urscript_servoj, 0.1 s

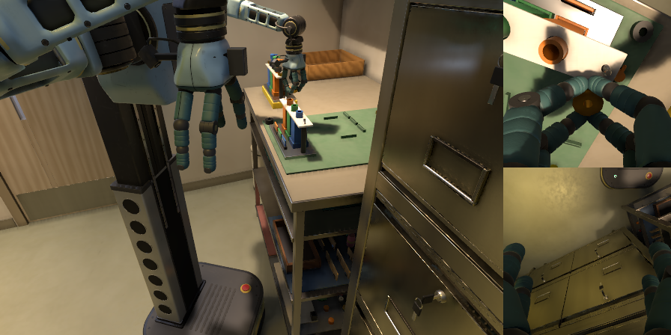R joints 96 94 -73 136 -73 106 134, 302 -328 1210, 0 0 -100, 0 100 0, 112, tips 19 -66 131, 19 66 131, -19 66 131, -19 -66 131. L joints 83 114 -100 126 -98 74 149, 279 464 1030, 1 1 -100, -72 69 0, 0, tips 19 8 129, 19 -7 129, -19 -6 129, -19 7 129. Torso joints 840. Base. Camera 477 -694 1402, -27 81 -52, 96 28 -6
servoj([1.6779, 1.6466, -1.2718, 2.3778, -1.2740, 1.8551, 2.3440]) # right
rq_move(0) # right
set_thumb([0.019, -0.066, 0.131]) # right
set_index([0.019, 0.066, 0.131]) # right
set_middle([-0.019, 0.066, 0.131]) # right
set_ring([-0.019, -0.066, 0.131]) # right
servoj([1.4497, 1.9902, -1.7522, 2.1950, -1.7140, 1.2961, 2.5987]) # left
rq_move(255) # left
set_thumb([0.019, 0.008, 0.129]) # left
set_index([0.019, -0.007, 0.129]) # left
set_middle([-0.019, -0.006, 0.129]) # left
set_ring([-0.019, 0.007, 0.129]) # left
set_torso([0.840])
set_base([0.000, 0.000, 0.0000])

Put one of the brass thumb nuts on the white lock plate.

servoj([1.6755, 1.6452, -1.2743, 2.3773, -1.2783, 1.8517, 2.3437]) # right
servoj([1.4401, 2.0862, -1.7755, 2.2487, -1.7279, 1.2862, 2.6985]) # left
set_thumb([0.019, 0.004, 0.127]) # left
set_index([0.019, 0.002, 0.125]) # left
set_middle([-0.019, 0.002, 0.125]) # left
set_ring([-0.019, -0.002, 0.125]) # left
